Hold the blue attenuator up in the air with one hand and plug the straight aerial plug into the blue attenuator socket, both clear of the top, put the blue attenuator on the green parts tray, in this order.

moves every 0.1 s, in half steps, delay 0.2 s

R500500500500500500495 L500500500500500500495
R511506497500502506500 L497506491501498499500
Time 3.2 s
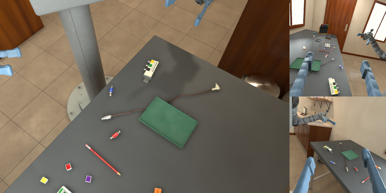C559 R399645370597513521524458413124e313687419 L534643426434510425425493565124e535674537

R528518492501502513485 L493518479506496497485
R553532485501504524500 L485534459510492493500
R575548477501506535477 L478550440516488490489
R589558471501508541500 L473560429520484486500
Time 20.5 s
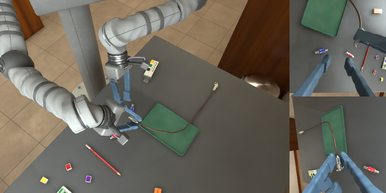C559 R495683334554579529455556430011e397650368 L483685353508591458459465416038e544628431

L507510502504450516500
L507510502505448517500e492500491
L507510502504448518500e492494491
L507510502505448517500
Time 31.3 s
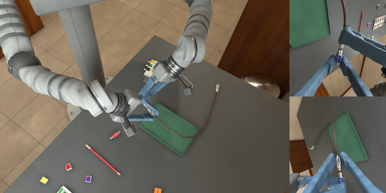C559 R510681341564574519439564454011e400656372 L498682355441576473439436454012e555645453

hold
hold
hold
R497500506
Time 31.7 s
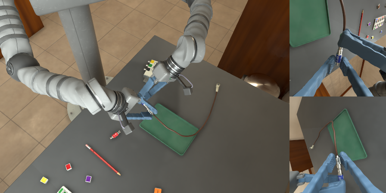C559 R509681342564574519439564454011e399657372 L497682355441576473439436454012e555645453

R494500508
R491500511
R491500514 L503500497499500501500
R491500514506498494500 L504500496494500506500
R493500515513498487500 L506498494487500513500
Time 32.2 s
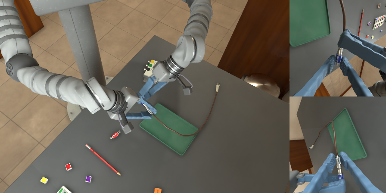C559 R508681343565574518439564453011e398658372 L497682356440576474439436454012e555645453

R494500514520498478500 L507498493480498522500
R496500513527498468500 L507498493474498531500
R496500513532498464500 L507498493468498536500
R494500511533498459500 L509496492467498541500
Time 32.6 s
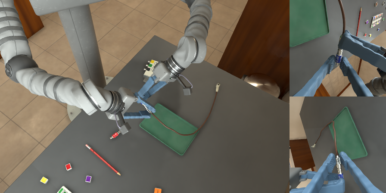C559 R507681344568570521443569456011e396661373 L496682356436571471442431457012e555647455

R496500510534498458500 L509496492466496542500
R496500507534500458500 L510496493466496542500
R496500507534500458500 L510496493466496542500
R494500506534500458500e507544541 L510496493467498541500
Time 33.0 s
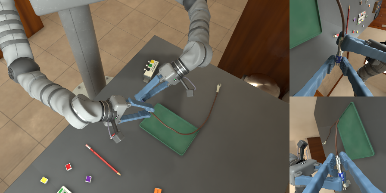C559 R507681345580551531458585468011e393669377 L496682356423552462458415469012e555657463

R493500507530500462500 L510498493470496535500
R494500508523498469500 L510498493476496529500
R496500510516498479500
R496500510 L510498493490496510500
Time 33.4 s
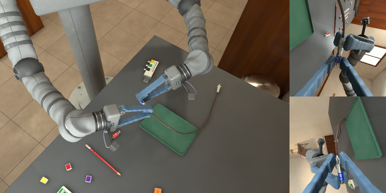C559 R507681345589527537477596483011e394675382 L496681356415528456477404484012e550667468

hold
hold
hold
hold
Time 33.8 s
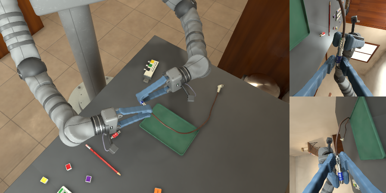C559 R507681345591517538486598489011e395677384 L496681356413518454485402490012e548671469

hold
hold
R500500503
R506500497
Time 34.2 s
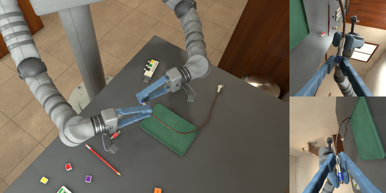C559 R507681345591517538486598489011e395677385 L496681356413517454486402490012e548671469

R510500493
R509500492
R506500492
hold
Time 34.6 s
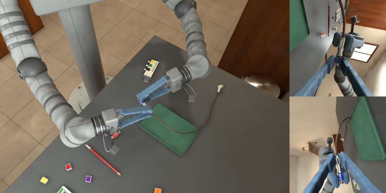C559 R507681344591517539487599489011e396676384 L497681355413517453485402490012e548671469

R501500496
hold
L500500503
hold
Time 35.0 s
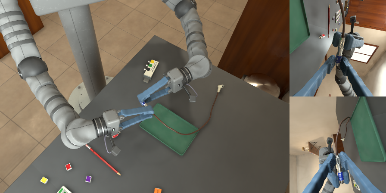C559 R508681344590516539487599490011e397674383 L497681355414517453485402490012e548671469

R500502497500500500515
hold
hold
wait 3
R496500499
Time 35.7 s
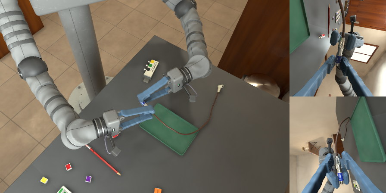C559 R508681343590516539486599490026e397674383 L497681355414517453485402490012e548671469

R477496491
R454490484499500501500 L501500499
R420482478492500497500 L504502496504500493500
R394474483480498494500 L509504494510502485500
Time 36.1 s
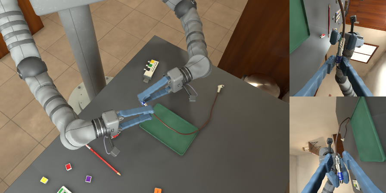C559 R507681343590517539486599490026e397674383 L497681355414517453485402490012e548671469

R381468496470498490500e402540506 L514508492517502475500
R382466511462496487500e401544516 L520512489523502466500
R389464524456494484500 L523512486529502461500
R398466530454494484500 L527514485529502458500
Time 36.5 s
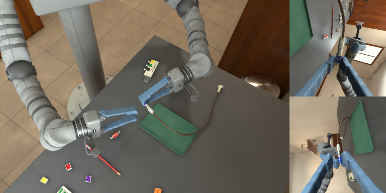C559 R492677340591518538489597480026e385678382 L499682354415526454478404485012e550668468

R409468530456494484500 L528514486530502457500
R422472526462494487500 L530514485529502455500
R440480522470496490500 L528512486530502457500
R455486516479496493500 L530512485530502457500
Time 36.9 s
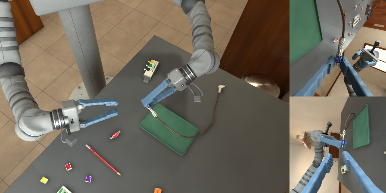C559 R476672344592519535497590457026e370684385 L502684352423550461458414472012e553658462

R472490511 L531512486530502457500
L531512486530502454500
L530512488530502454500
L530512488530502454500
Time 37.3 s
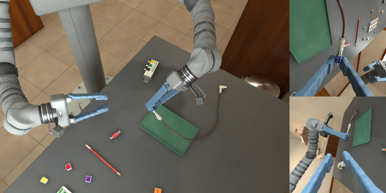C559 R469670347592520534501585447026e363686387 L507686350436571472440430460012e554647453

L530512488530502457500
L531514486530502457500
L531516486529502455500
L530520488529502455500
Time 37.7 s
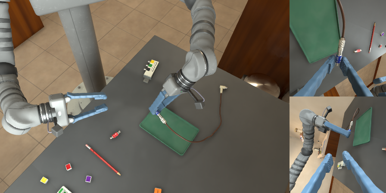C559 R469669347592520535502585447026e362686387 L511688348454588485426453452012e551637442

L530526488529502455500
L528534489529502458500
L524550490525502462500
L517562495519502471500
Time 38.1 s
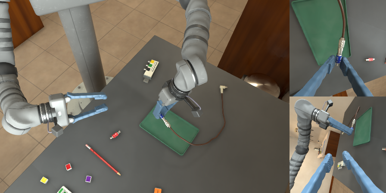C559 R469669347592520535502585447026e362686387 L516692346475597500418478447012e544628430

L511568497513502479500
L506562500
L501548499504500493500
L500534500501500496500
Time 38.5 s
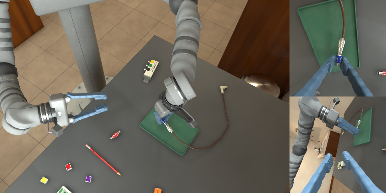C559 R469669347592520535502585447026e362686387 L518701345490599510415497447012e534627421

hold
hold
hold
hold
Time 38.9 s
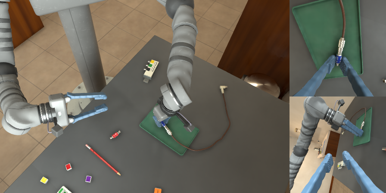C559 R469669347592520535502585447026e362686387 L519706345492599512415500447012e531629420

hold
hold
L500500500500500500518
hold
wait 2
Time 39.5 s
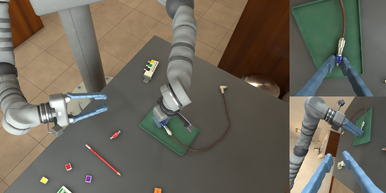C559 R469669347592520535502585447026e362686387 L519706345492599512415500447014e531630420

hold
hold
L500488500
L500464500
L501432507
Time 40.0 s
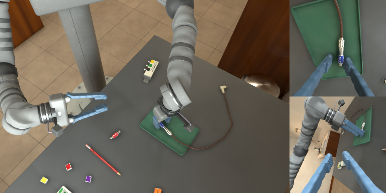C559 R469669347592520535502585447026e362686387 L519706345492599512415500447030e531630420

L505400520
L511382540
L515374558
L518382570e566440559
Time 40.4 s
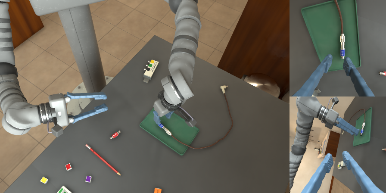C559 R469669347592520535502585447026e362686387 L519696346492599511415500447030e534625421

L518396570
L515416561
L512436547
L507456533
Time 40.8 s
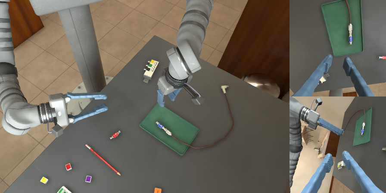C559 R469669347592520535502585447026e362686387 L522678356493599511415499447030e544615429

L504474518
hold
hold
hold
